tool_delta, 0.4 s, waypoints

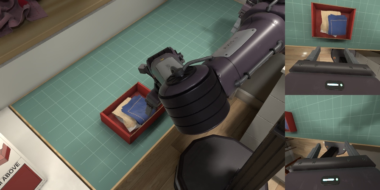R 459 802 1014, -34 91 -24, 58 40 71, 80. L 72 781 564, -11 98 19, 67 -7 74, 80. Base. Camera 979, 2 79 61, 100 -3 0

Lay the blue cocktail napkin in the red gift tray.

R500500499500500500500 L500498500500500500500 B500500500
